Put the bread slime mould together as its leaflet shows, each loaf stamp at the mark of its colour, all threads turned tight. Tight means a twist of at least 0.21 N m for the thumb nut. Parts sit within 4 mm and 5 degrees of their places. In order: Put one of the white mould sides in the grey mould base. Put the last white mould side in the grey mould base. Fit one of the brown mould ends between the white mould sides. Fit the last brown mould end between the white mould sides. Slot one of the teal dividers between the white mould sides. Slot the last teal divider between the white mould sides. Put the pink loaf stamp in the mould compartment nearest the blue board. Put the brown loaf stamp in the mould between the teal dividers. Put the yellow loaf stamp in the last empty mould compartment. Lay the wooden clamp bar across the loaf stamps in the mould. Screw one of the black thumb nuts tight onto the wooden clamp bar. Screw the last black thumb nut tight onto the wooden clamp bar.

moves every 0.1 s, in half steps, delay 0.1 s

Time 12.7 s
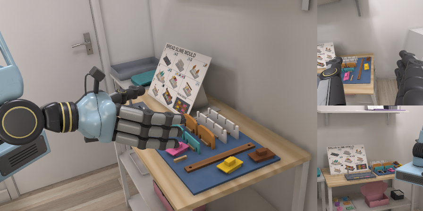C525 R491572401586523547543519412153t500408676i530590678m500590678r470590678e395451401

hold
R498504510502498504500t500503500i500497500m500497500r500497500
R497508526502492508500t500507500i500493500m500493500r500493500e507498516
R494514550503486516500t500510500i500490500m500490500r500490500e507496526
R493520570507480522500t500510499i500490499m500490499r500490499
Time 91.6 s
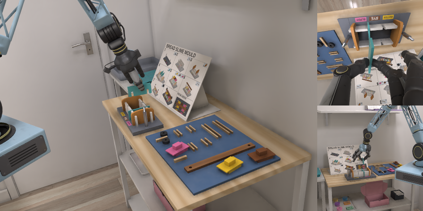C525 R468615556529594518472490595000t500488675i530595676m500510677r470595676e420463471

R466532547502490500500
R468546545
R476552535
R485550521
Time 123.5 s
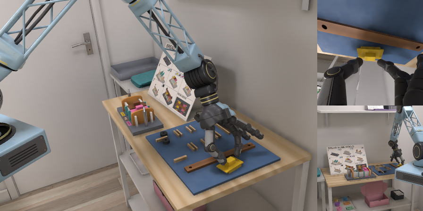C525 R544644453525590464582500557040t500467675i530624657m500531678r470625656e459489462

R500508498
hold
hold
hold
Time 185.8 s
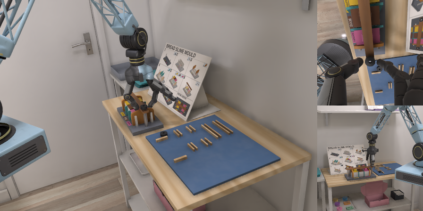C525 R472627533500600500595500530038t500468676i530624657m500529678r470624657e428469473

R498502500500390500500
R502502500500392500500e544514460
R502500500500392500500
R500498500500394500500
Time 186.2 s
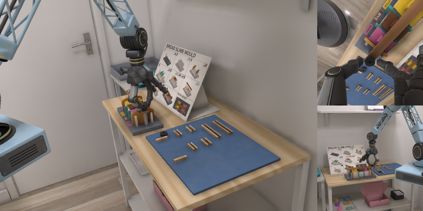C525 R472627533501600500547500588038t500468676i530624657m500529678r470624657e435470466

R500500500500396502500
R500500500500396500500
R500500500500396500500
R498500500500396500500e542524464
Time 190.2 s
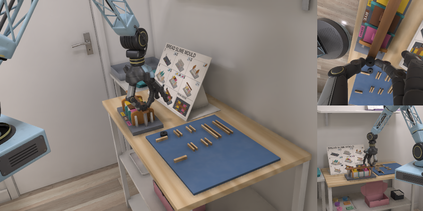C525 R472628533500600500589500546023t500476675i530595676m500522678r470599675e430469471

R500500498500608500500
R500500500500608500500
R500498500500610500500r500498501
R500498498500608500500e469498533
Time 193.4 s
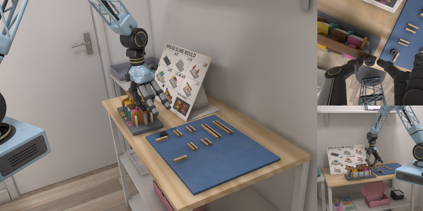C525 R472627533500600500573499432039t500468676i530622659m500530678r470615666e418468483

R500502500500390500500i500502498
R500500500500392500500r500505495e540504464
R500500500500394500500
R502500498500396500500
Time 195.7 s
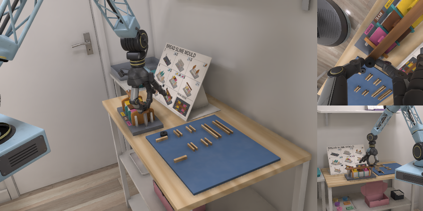C525 R472629533500600500553500585028t500473676i530624657m500525678r470621660e435471468

R500500500500504500500i500494505r500501499
R500500500500528500500t500506498i500496503r500501499
R500500500500558500500t500507498m500491498r500501499e485496513
R500500500500578500500t500507498i500496503m500490497r500501499
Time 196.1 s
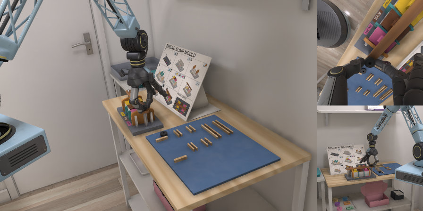C525 R472630533500600500564500577025t500474676i530619662m500522677r470618663e434471470

R500498498500582500500
R498498500500584500500t500509497i500495504m500488496r500501499
R498500500500584500500
R498500502500572500500t500510497i500497502m500486495r500501499
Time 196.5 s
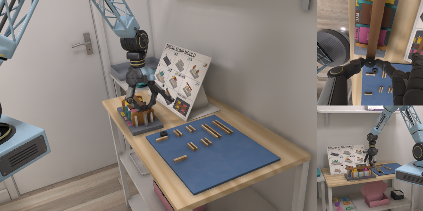C525 R472629532500600500593500536025t500474676i530615665m500522678r470616664e430470473

R500500502500556500500
R500500500500542500500t500511496i500497502m500484494r500502498
R500498500500532500500t500512496m500483494r500502498
R500500500500524500500t500513496i500497502m500481493
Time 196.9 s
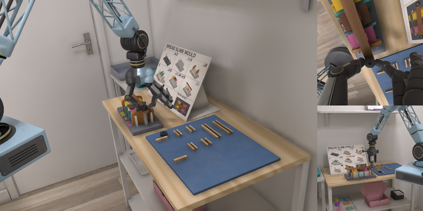C525 R472629532500600500600500494024t500475675i530612667m500522678r470613667e426469478

R500500500500518500500
R500500502500514500500t500514495i500497502m500479492r500504497
R500500502500512500500
R500500500500510500500t500516494i500497502m500477491r500504497
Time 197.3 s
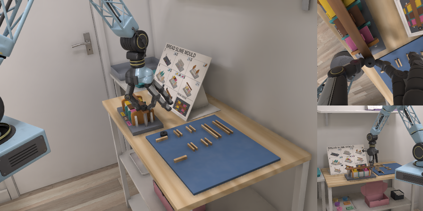C525 R472629532500600500598500481025t500475676i530609669m500522678r470611668e424469479

R500500500t500517494m500475490r500503498
hold
Rt500518493i500498501m500473489r500502499
Rt500517494m500475490
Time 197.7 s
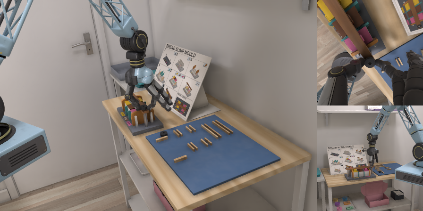C525 R472629532501600500597499478025t500475676i530606671m500522678r470613667e424469479

Rt500508497i500499500m500488496
R500498500t500499500i500501499m500500501
Ri500502499m500501500
Rt500499500r500499500
Rm500501500
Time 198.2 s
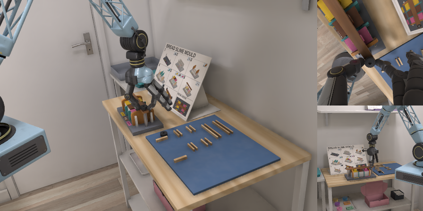C525 R472629532500600500597500477028t500473676i530606671m500524678r470613667e424469479

Rt500498500m500502500
Rt500494500i500503498m500506500r500501500
Rt500491500i500510493m500509500r500506496
Rt500494500i500513490m500507500r500509493
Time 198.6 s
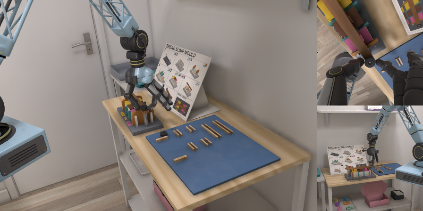C525 R472629532500600500597500477035t500469676i530608669m500528678r470614666e424469479

Rt500497500i500512491m500503500
R500496500i500509493r500508493
R500482498r500508493
R504464494r500505496
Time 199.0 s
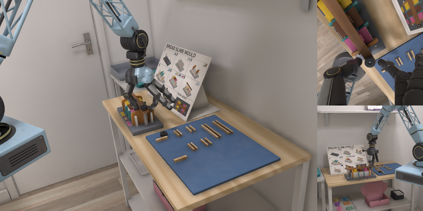C525 R472629532500600500597500477044t500465676i530622659m500532678r470619662e424469479

R515446481i500502499r500505496
R532440465r500502498
R550460444500502500500e504484452
R561490433500504500500r500502498e524498461
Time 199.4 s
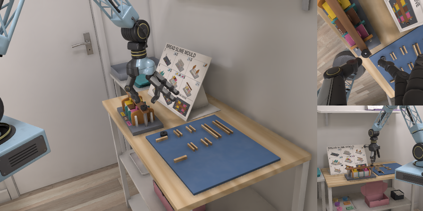C525 R476618528500600500597500477044t500465676i530624657m500532678r470623659e420464473

R559528432500506500500i500501499e541512478
R548552444
R532570461
R521574477
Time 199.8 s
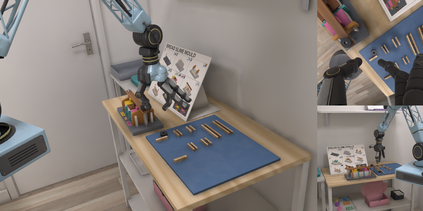C525 R487624515500600500597500474044t500465676i530623658m500532678r470622659e427466468

R511574486
R506570492500502500500
R504558496
R502542498
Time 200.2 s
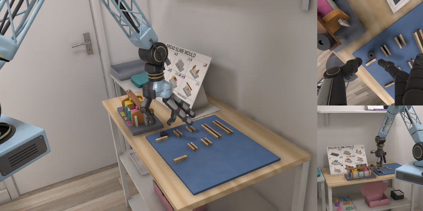C525 R489639512500600500596500473044t500465676i530623658m500532678r470622659e437473472

R500522500
R498508500
hold
hold
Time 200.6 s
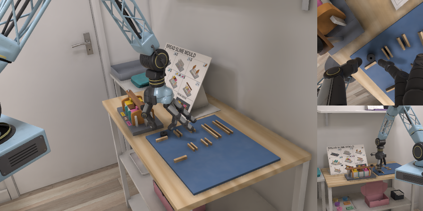C525 R489644512500600500596500473044t500465676i530623658m500532678r470622659e440477474

R502510498
R504524496
R504532496
R502530498
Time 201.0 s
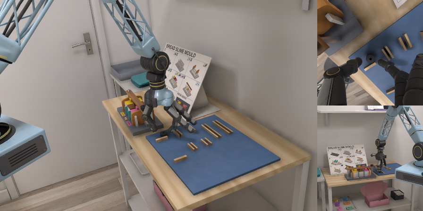C525 R490647512500600500596500473044t500465676i530623658m500532678r470622659e441478475

R500522500
R500514502
R500506500
hold
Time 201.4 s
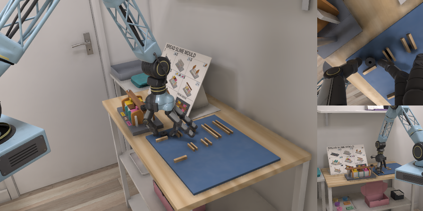C525 R490651512500600500596500473044t500465676i530623658m500532678r470622659e444481476

hold
Rt500504500m500496500r500502498
R500500500t500505500m500495500
hold
Rt500505500m500495500
Rt500505500m500495500
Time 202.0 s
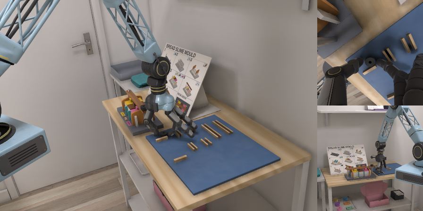C525 R490651512500600500596500473036t500469676i530623658m500528678r470622660e444481476

R500500500t500505500m500495500
Rt500506500m500495500
Rt500506500m500495500
Rt500501500m500499500
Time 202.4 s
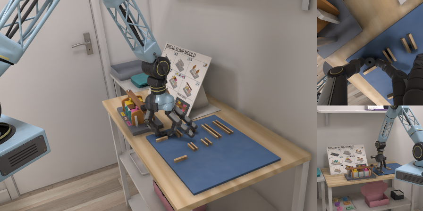C525 R490651512500600500596500473027t500473676i530623658m500523678r470622660e444481476

Rt500505498i500500499m500493497r500502498
Rt500509497i500496503m500486495r500498501
Rt500512496i500493506m500482493r500494505
R500496500i500493505r500493506
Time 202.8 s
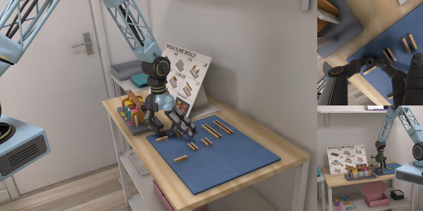C525 R490651512500600500596500473024t500474676i530617663m500522678r470618663e444481476

R500480500t500512496i500495504m500482494r500494504
R498458502i500495503r500495503
R494428510i500493504r500495503
R489408520m500482493r500493504e447450474
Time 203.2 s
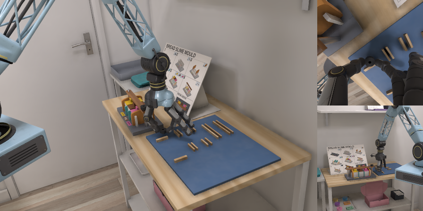C525 R490645512500600500596500473024t500475676i530610669m500521678r470610669e441479475

R483398533i500493504r500492505e441450477
R476404543498494500500i500492504r500493504e443456484
R476428545498474500500e460470488
R480454539500450500500i500494503r500497501
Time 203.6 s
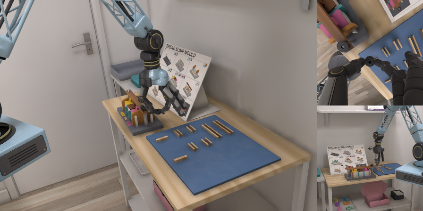C525 R486625519501600500597499476024t500475676i530601674m500521678r470602674e430468471

R487472529500434502500i500495502r500497501
R489480526500426502500
R487482525500424500500r500496502
R487484525500424500500
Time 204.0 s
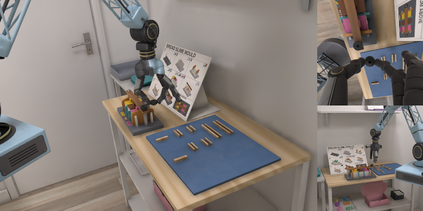C525 R483620526500600500597500523024t500475676i530595676m500521678r470598675e428466468

R485484527500426500500
R485486529500426500500
R485488529500426500500
R485488531500424500500
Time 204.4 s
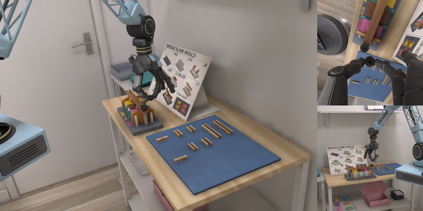C525 R480616531501600500572499569024t500475676i530595676m500521678r470595676e429466465

R483490533500424502500e521510487
R483490533500426502500e522512489
R482492535500426500500e522512493
R480492537500426500500e520512497
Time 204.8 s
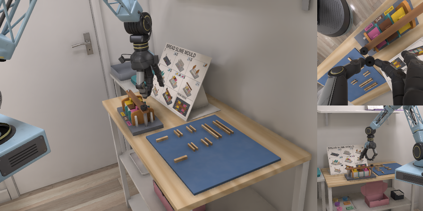C525 R477614538500600500526500596024t500475676i530595676m500521678r470595676e433468463

R478494539500426500500e522514499
R480494539500424500500e524516499
R480494541500424500500e526518501
R478496543500426500500e526520503
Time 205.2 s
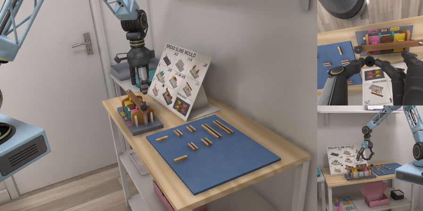C525 R472613546500600500473500596024t500475676i530595676m500521678r470595676e437470462

R478498541500426500500e526522505
R478498541500426500500e528524505
R478496541500426500500
R478498541502424500500
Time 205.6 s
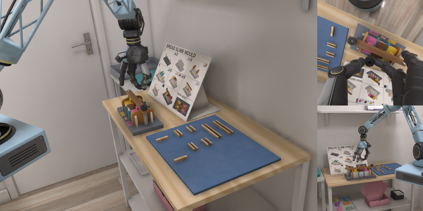C525 R468612555500600500428500569024t500475676i530595676m500521678r470595676e443475463

R478498539502424500500
R480498537500426500500
R482496537500426500500
R482498537500426500500e534534509
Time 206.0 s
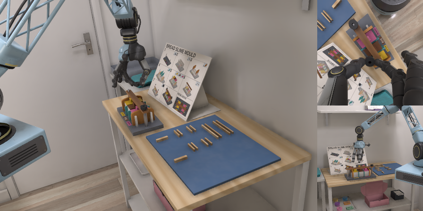C525 R464612563500600500402500522024t500475676i530595676m500521678r470595676e448480465

R482498535500426500500e534536507
R483500531500424500500
R483500531502424500500
R485498531502426500500
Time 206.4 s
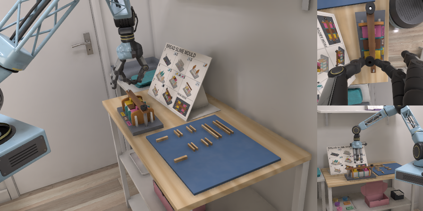C525 R460611570500600500405499469024t500475676i530595676m500521678r470595676e455488467

R485500527500426498500
R485500527500424498500
R485500527500424500500e528538511
R489500526500426500500e530542511
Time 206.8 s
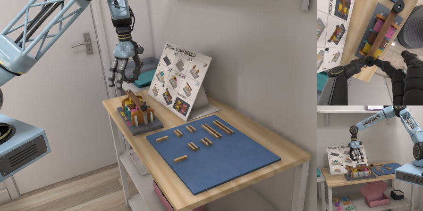C525 R457611576500600500434500424024t500475676i530595676m500521678r470595676e459494470

R489502524500426500500
R485500525500428500500
R478502537500454500500
R474508549500482500500
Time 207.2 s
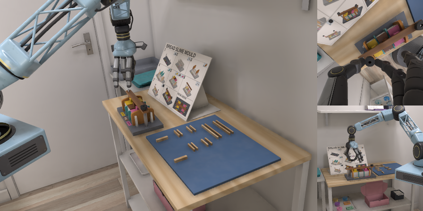C525 R454611581500600500480500402024t500475676i530595676m500521678r470595676e465502472

R474514549
R480518535
R491514518
hold
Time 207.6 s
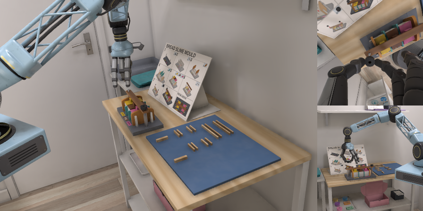C525 R450615589500600499483499401024t500475676i530595676m500521678r470595676e463506481

hold
hold
R500500498502492500500
R500500498500484500500e508510494
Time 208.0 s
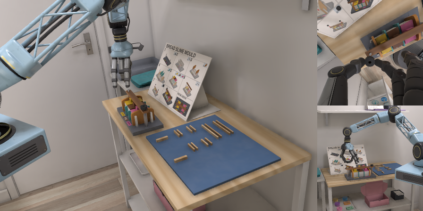C525 R450615590500600500483500401024t500475676i530595676m500521678r470595676e463506482

R500500498500482500500
R498504498500484500500
R498520498500490500500
R498536498
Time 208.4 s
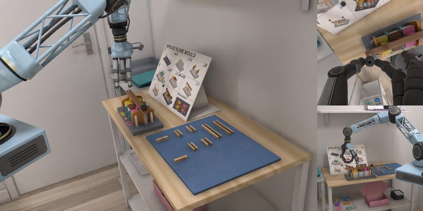C525 R450615589500600500495500400024t500475676i530595676m500521678r470595676e465508481

R500542500
R500534500
R500520500
R500512500
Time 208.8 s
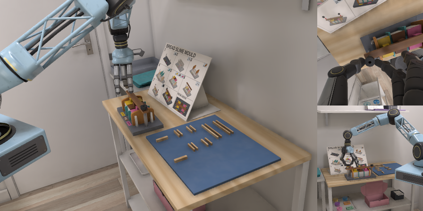C525 R449623589500600500496500400024t500475676i530595676m500521678r470595676e466511483

hold
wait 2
R500502500
R500506500
R500510500
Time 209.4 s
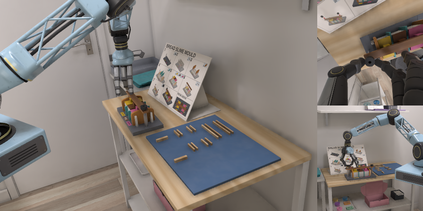C525 R449624589500600500495500400024t500475676i530595676m500521678r470595676e466512483

R500512500
R500512500
R500508500
R500504500
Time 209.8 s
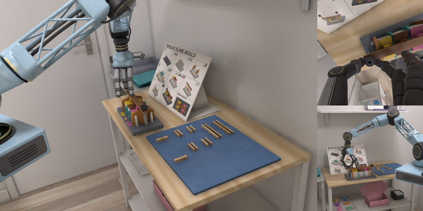C525 R449626589500600500495500400024t500475676i530595676m500521678r470595676e466513484

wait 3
R502500498
R502502498
hold
hold
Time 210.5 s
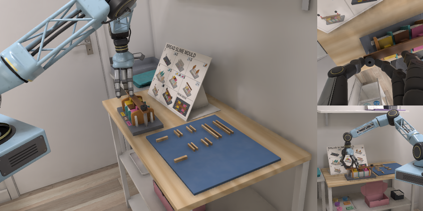C525 R449627589500600500495500400023t500475676i530595676m500521678r470595676e466513484

R502500500500504500500t500514495m500480492e502504500
R502500500500512500500t500516494m500477490
R502500500500542500500t500517494m500476490
R502498500500574500500e482474509
R500498500500592500500
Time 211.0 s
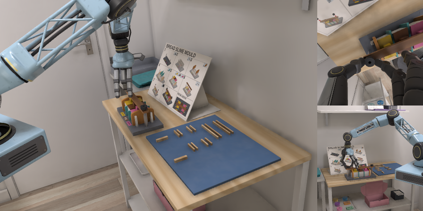C525 R449627589499600500483500401023t500475676i530595676m500521678r470595676e466513484

R502500500500596500500
R502500500500596500500e471470513
R502500500500594500500
R502500500500594500500
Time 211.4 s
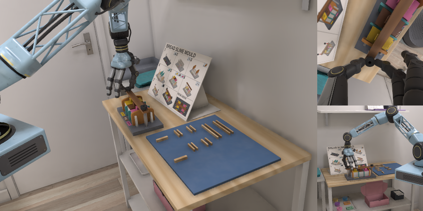C525 R449627590499600500427500432023t500475676i530595676m500521678r470595676e460506487

R502498500500596500500
R502500500500598500500e467470515
R502500500500598500500
R502500500500598500500
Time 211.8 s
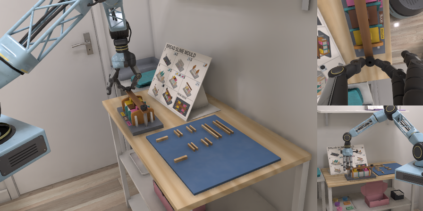C525 R450627590499600500400499492023t500476676i530595676m500522678r470595676e454500489

R502500498500598500500
R502500498500600500500e463474516
R502500498500600500500
R502500498500602500500
